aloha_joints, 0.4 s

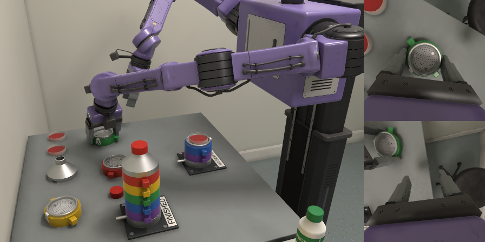R joints 137 48 27 124 67 53 55, 486 -245 893, 34 0 -94, 0 -100 0, 66. L joints 84 -11 70 41 96 61 -46, 593 -145 820, 10 -38 -92, -97 -26 0, 77. Torso joints 730. Base. Camera 654 843 1331, -28 -86 -43, -95 31 0
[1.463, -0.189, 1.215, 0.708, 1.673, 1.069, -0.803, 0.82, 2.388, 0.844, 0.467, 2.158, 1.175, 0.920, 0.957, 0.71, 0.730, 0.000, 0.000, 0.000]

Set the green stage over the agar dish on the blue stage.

[1.510, -0.140, 1.211, 0.814, 1.660, 1.058, -0.721, 0.76, 2.389, 0.845, 0.467, 2.160, 1.174, 0.921, 0.959, 0.71, 0.730, 0.000, 0.000, 0.000]
